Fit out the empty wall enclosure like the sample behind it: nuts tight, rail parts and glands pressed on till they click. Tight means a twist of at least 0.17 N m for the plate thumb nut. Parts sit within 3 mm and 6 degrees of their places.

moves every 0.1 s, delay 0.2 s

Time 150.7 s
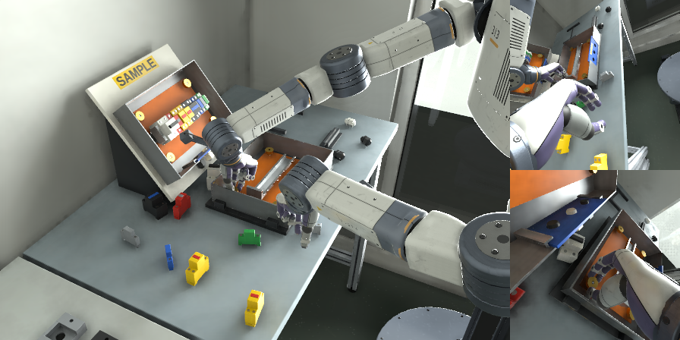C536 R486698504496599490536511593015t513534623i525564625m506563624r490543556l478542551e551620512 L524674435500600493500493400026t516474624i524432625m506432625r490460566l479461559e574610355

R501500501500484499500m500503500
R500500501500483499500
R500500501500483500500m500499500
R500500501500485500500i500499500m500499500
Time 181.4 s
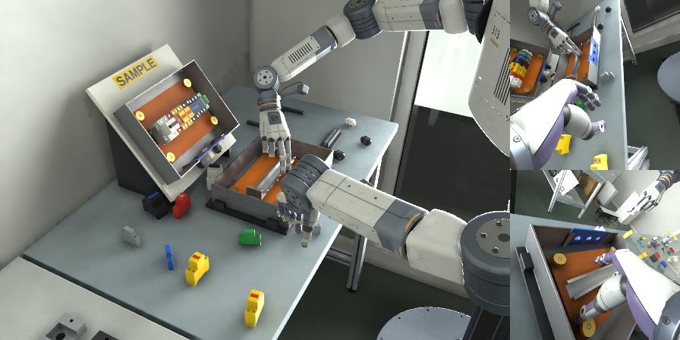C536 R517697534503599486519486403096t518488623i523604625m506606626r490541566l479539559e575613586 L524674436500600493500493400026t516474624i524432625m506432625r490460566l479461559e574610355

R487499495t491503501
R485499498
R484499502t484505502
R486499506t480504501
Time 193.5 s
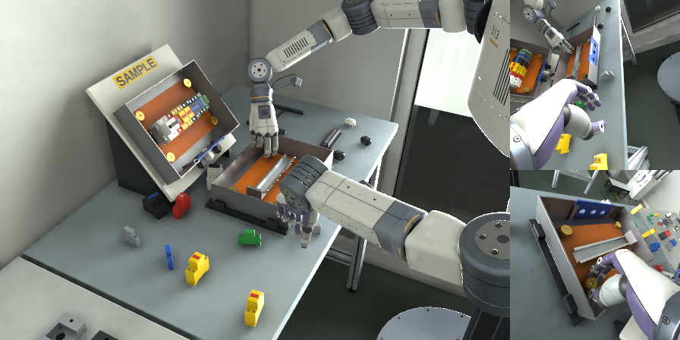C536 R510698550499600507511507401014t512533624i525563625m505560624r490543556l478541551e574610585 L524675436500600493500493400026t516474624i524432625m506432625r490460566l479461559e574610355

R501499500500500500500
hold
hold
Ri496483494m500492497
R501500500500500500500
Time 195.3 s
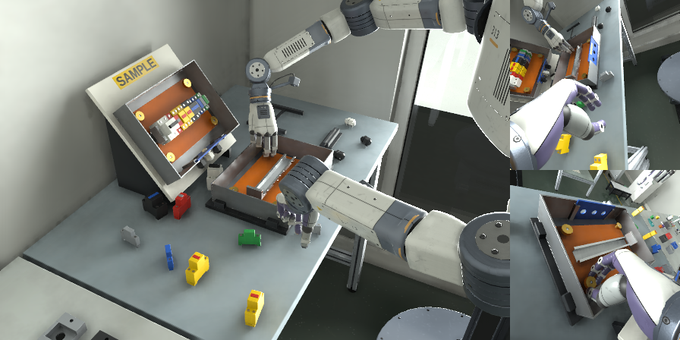C536 R510698550498600507518507402015t513532624i524565625m505559624r490543556l478541551e572611584 L524674436500600493500493400026t516474624i524432625m506432625r490460566l479461559e574610355

R504500500500484499500t502495500i500504500m501509501r500498504
R502500501500484500500t502496500i500499500m501508501r500499503l501498505
R499500500500484500500t501499500m501504501r500498506l500499503 L500500500
R499500500500485500500i500498500m500500501l501498504
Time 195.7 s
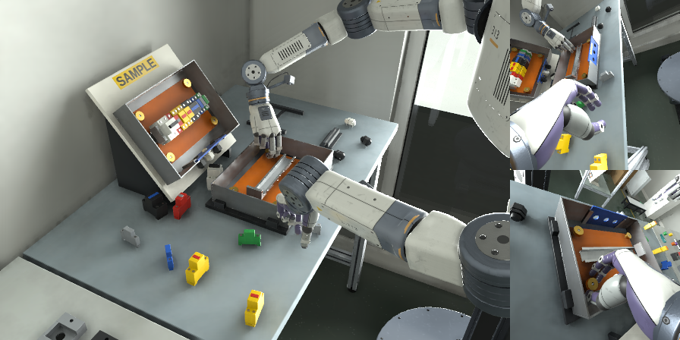C536 R511698550497600507536507407025t514527624i524570625m505565624r490542558l478541552e570612581 L524674435500600493500493400026t516474624i524432625m506432625r490460566l479461559e574610355

R499500499500485500500m500499501r500500504l501498503
R500500499500486500500r500500502l501499503e491498489
Rt500500501r500500502
hold
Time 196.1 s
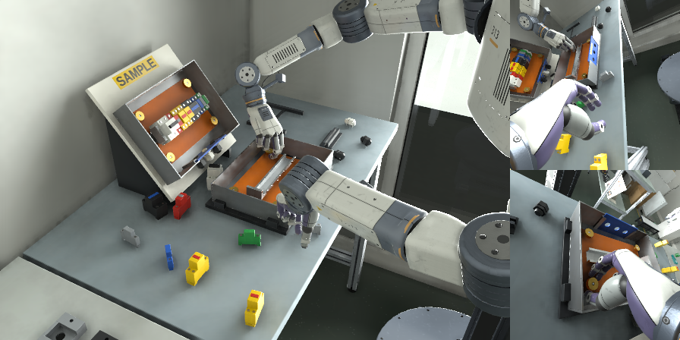C536 R511698550496600505556507418027t515526624i524567625m506568625r490540564l479539557e566613577 L524674435500600493500493400026t516474624i524432625m506432625r490460566l479461559e574610355

Rr500500501l500500501
hold
Rt500506500i500495500m500495500
R500500501
Rt500506500i500495500m500494500
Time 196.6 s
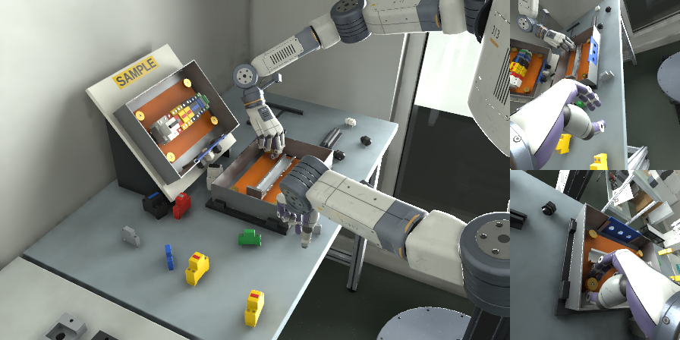C536 R511698550495600505562507422027t515526625i524567625m506568626r490540566l479538559e565612575 L524674436500600493500493400026t516474624i524432625m506432625r490460566l479461559e574610355

R499500501t500501500i500499500m500497500
Rt501511497i499495499m500495498l500501500
Rt502523492i498489496m500490495r500500497l500501498
R500500501501501500500t503530487i497484494m499485492l501500497
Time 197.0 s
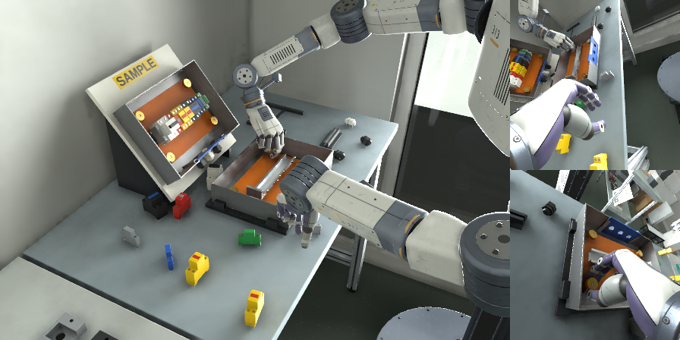C536 R511698550495600505562507422019t515530625i524564626m506563626r490540566l479538559e565612575 L524674435500600493500493400026t516474624i524432625m506432625r490460566l479461559e574610355

R500500501501506500500t503528488m499486493r500500497l501500497
R500499501500511500500t503528488r500500497l501501498
R500499500500514500500l500500498
R500499500500514500500r500500497l500500498
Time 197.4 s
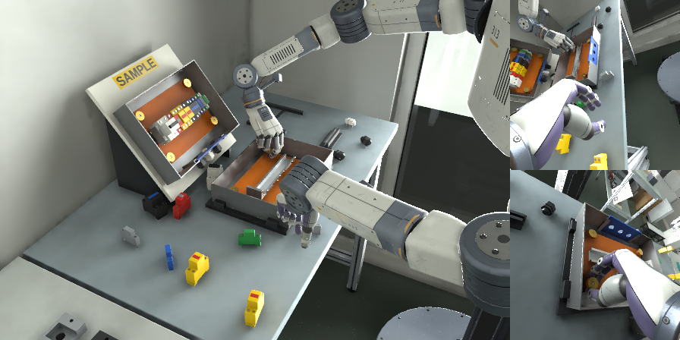C536 R511698550496600506559507419015t514533624i524563625m505562625r490540563l479539556e565612575 L524674435500600493500493400026t516474624i524432625m506432625r490460566l479461559e574610355

R499499500500514500500
R499499499500514501500t508526490i498486495r500501497l500501498
R499499499500514501500
R499499500500513500500
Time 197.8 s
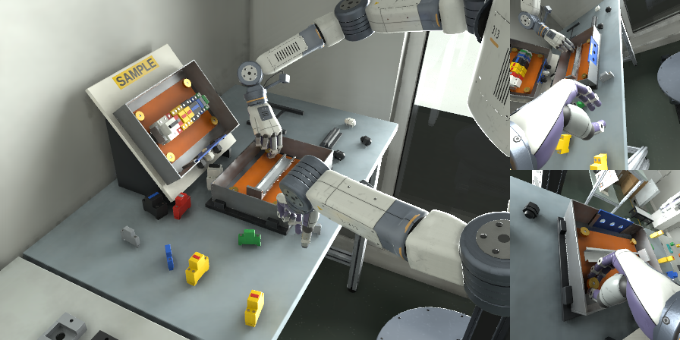C536 R511698550498600507542507409014t511533624i524562625m505563625r491540559l479539554e568612579 L524674436500600493500493400026t516474624i524432625m506432625r490460566l479461559e574610355

R499499500499510500500t510524490i497488495m500486494r499501498l500501498
R499499500500506501500t511523491i496488496m500487494
R499499500500505501500t512523491r499501499l500501499
R499499500500505500500r500502499
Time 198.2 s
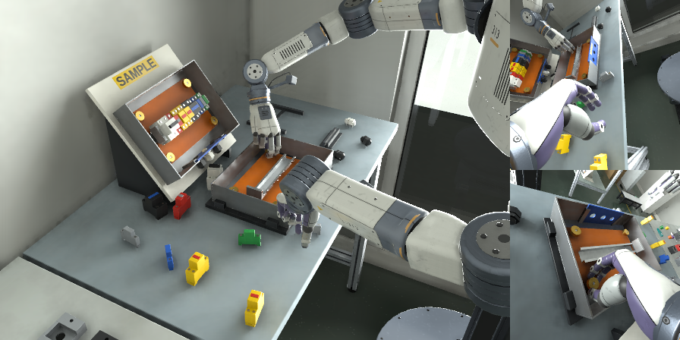C536 R511698550499600507526507404014t510533624i525561625m505563625r490541557l479541552e572612583 L524674436500600493500493400026t516474624i524432625m506432625r490460566l479461559e574610355

R499500500500505500500e502496503
R500500500500505500500t513524491i498487495
R500499500500505500500
R500500501500505500500
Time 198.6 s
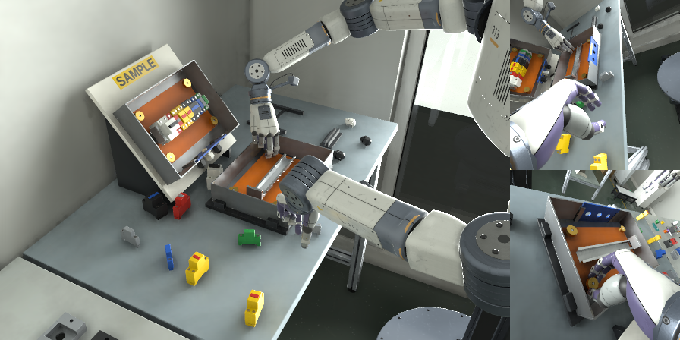C536 R511698550499600507519507402015t510533624i524562625m505563625r490543556l478542551e573611584 L524675435500600493500493400026t516474624i524432625m506432625r490460566l479461559e574610355

R500499501500505501500t514525490i497487495
R501499501501505501500
R501500500501505500500
R501499500500506500500t515525490i496486495
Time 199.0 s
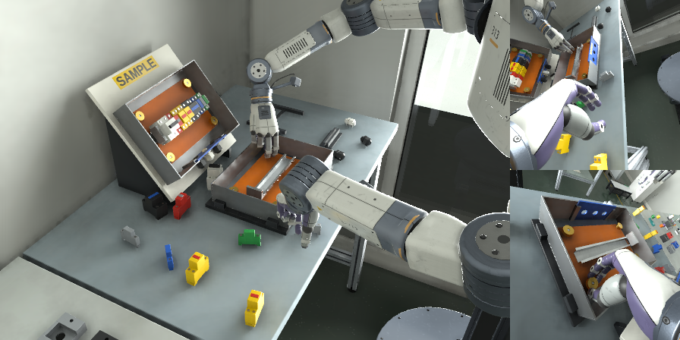C536 R511698550499600507512507401014t510533624i525562625m505563625r490543556l478542551e574610586 L524674435500600493500493400026t516474624i524432625m506432625r490460566l479461559e574610354

R501499501500506500500
R502500501500505500500t516526489i497485494
R502500501500505500500
R502500501500505500500m501491496
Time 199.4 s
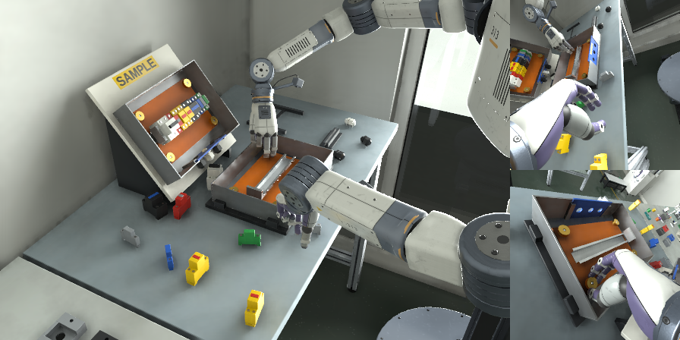C536 R510698550499600507506507400014t511533624i524563625m505561624r490543556l478542551e575610586 L524675435500600493500493400026t516474624i524432625m506432625r490460566l479461559e574610354

R502499501500505500500
R503499500500505500500t516526489i496483494
R503500500500505499500
R503500500500505499500
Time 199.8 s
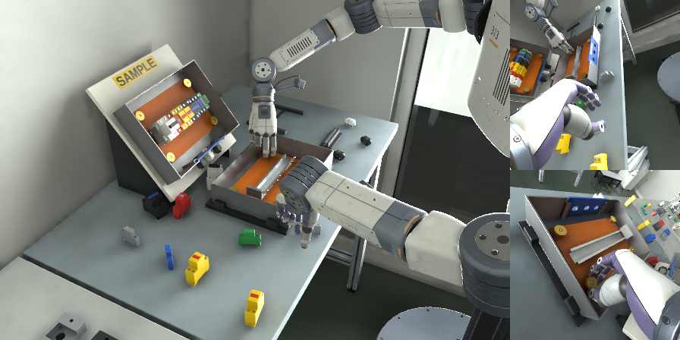C536 R510698550500600507498507400013t511534624i525563625m506560624r490543556l478542551e576610588 L524675435500600493500493400026t516474624i524432625m506432625r490460566l479461559e574610354

R503500500500505500500t517525489
R503500500501505500500
R503499501501505500500
R503499501500505500500
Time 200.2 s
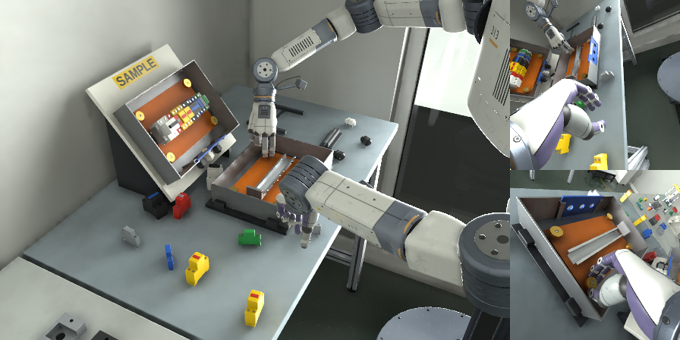C536 R510698550500600507493507400013t511534624i525563625m506560624r490543556l478542551e577610588 L524675435500600493500493400026t516474624i524432625m506432625r490460566l479461559e574610355

R503500500
R501499500500499500500
hold
hold
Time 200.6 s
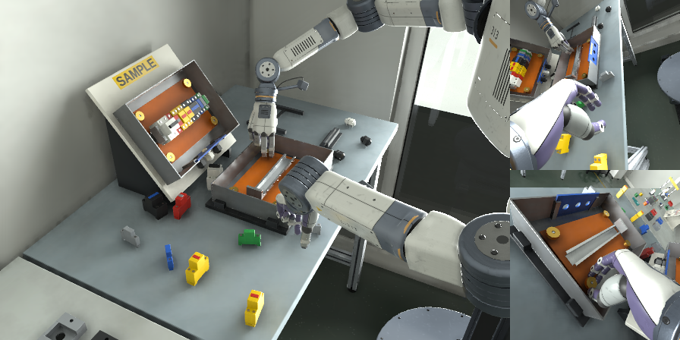C536 R510698550500600507487507401013t511534624i525563625m506560624r490543556l478542551e578609589 L524675435500600493500493400026t516474624i524432625m506432625r490460566l479461559e574610354

hold
Rt516524490i496482493m499492497
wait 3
Ri496483494m500494498
hold
Rt512520492i497486495m500495498
R503499499501495500500t506508498i499494498m500498499 L499498499500494500500
R504498499501488500500t500499500i500501500m500501500 L497495498500486500500
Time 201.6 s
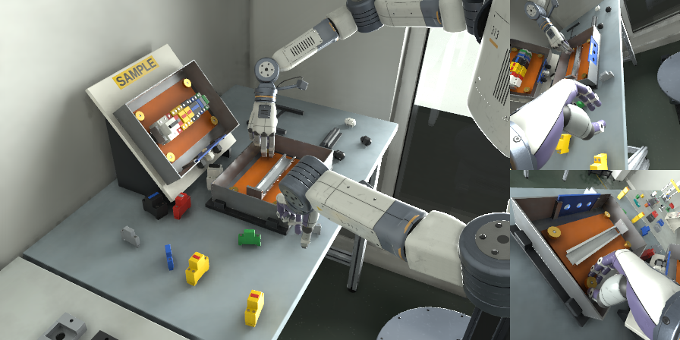C536 R510698550500600507489507401013t512534624i524564625m506560624r490543556l478542551e578610589 L524674436500600493500493400026t516474624i524432625m506432625r490460566l479461559e574610355

R503485496500494500500t500497500i500503500m500502500 L495493497500481500500
R502468492500505499500t501496500i500505500m500504500 L495492496500480500500
R499461482499513500500t502495500i500503500m500505500r500498504l500499503 L496492497500480500500
R496466472499516500500t503496501e503481507 L496493498500481501500
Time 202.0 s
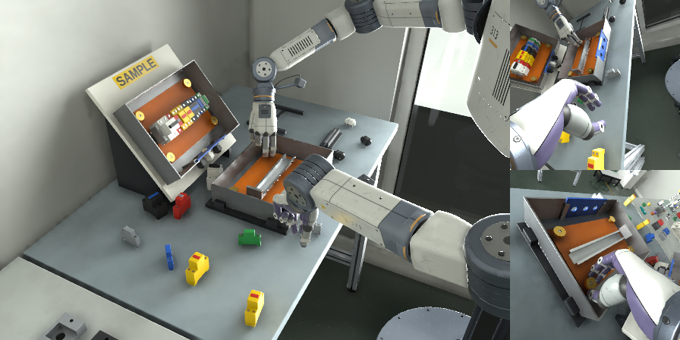C536 R510696550500600507498507400018t511531624i524565625m506562625r490543556l478542551e577609589 L523673435501600493517493402026t516474624i524432625m506432625r490460566l479461559e575609353

R493474464499518500500i499499500m501503501r500498507l501498506e498484502 L494494497500481500500
R491480461498518500500t502499500r500500504e494487498 L493494496501480500500
R492482458498517500500r500500503l500500503e491488495 L493494497500480500500
R493482458498517501500r500500502l500500502e487485492 L494493497500481500500
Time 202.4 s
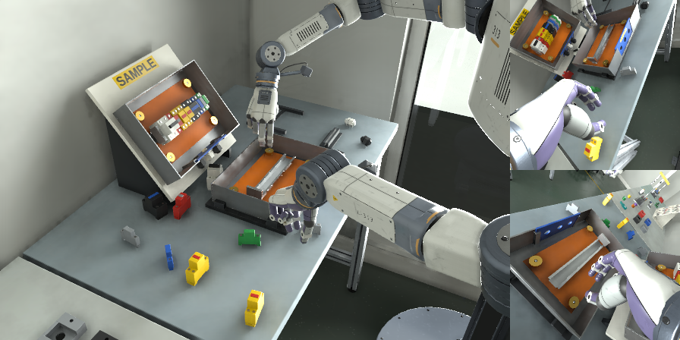C536 R508681537501600506473506404026t514526625i524568625m506567625r490541562l479540556e578600592 L520670433504600494548493412026t516474624i524432625m506432625r490460566l479461559e578607350

R493482458499518501500r500500502e486485490 L495492497500480500500
R492483459499518500500r500500502e484485487 L495493497500480500500
R492483458498518500500r500499501l500500501e481484483 L494494497500480500500
R492483457498518501500r500499501e480481481 L494494497500481500500
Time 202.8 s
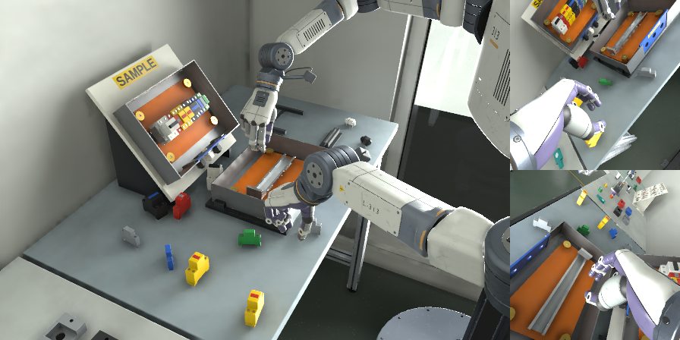C536 R505674522501600504453504412026t515526624i524567625m507567625r490541564l478539559e574596589 L518667432505600495568493427026t516474624i524432625m506432625r490460566l479461559e578606349

R493483458499518501500e480484479 L494494497500481500500
R493483459499517501500 L495493498500481500500
R494487472499512501500 L496495499500487500500
hold
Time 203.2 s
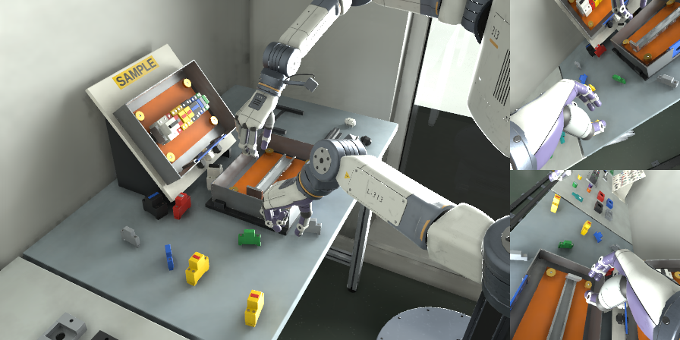C536 R502667504501600501432502427027t515526624i524567625m507567625r490540566l478539559e565589581 L516665431506600497586493450026t516474624i524432625m506432625r490460566l479461559e577607350

L500500500499499500500
hold
L500500500500500500500
hold
